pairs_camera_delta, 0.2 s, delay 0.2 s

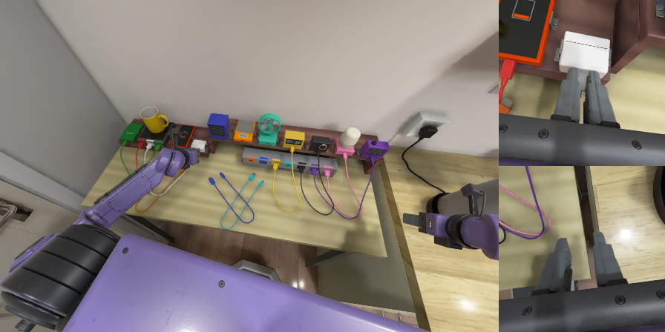R 470 153 534, 7 12 99, 99 13 -8, 28. L -223 -59 773, 12 -24 96, 99 13 -9, 11. Base. Head 16 57. Camera 680, 0 -55 -84

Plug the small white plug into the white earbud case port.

R: position x=-24 y=-9 z=+13 rotation rx=-3.6 ry=+0.7 rz=+1.5 | L: position x=+0 y=-1 z=+0 rotation rx=-1.0 ry=-0.4 rz=+0.3 grip=-6 | base forward=+0 left=+0 turn_left=-0.1
